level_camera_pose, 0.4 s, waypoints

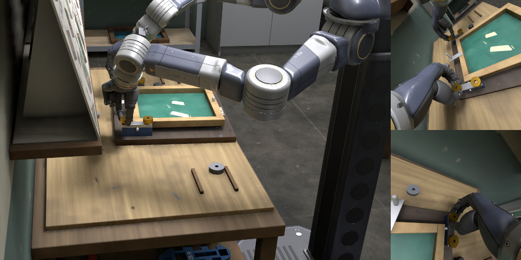R -181 649 1576, 0 100 0, -97 0 24, 15, tips 15 31 124, 25 62 125, 6 60 125, -10 43 56, -22 42 51. L -140 648 1316, 0 100 0, 37 0 -93, 16, tips 15 -30 124, 24 -60 125, 5 -62 125, -10 -42 56, -22 -42 51. Base. Camera 727, 2 46 89, 100 -5 0
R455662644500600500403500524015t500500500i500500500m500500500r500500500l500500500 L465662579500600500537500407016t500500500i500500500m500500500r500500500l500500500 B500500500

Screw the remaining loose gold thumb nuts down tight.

R455662643500600500448500586000t507531486i497482493m500489495l501499501 L465661578500600500537500407001t500472488i497514495m500514494r500501501l501501500
